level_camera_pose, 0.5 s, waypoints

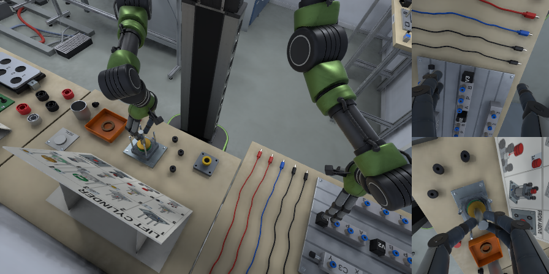R -148 607 419, -12 98 -15, -62 -19 -76, 11, tips 0 -14 145, 12 13 146, -12 15 147. L 435 586 224, 0 100 0, 36 0 93, 126, tips 0 75 145, 12 -74 147, -12 -74 147. Base. Camera 726, 9 82 56, 99 -10 0
R463652355488598485438481424011t500500500i500500500m500500500 L609647306500600500536500593126t500500500i500500500m500500500 B500500500

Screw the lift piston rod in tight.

R463653354481598500402481498000t500515493i500488495m500487495
